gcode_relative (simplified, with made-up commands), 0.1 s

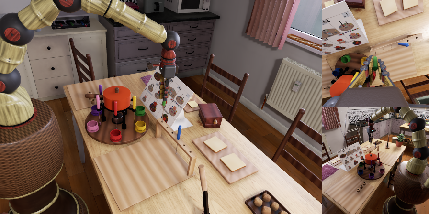R 566 -426 294, 0 0 -100, -57 -82 0, 12. Base. Camera -231 -1028 927, 65 50 -57, 65 -75 7

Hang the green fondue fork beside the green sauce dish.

G91 G1 X1.7 Y9.8 Z9.7 A0.0 B-0.1 C0.2 S0.4
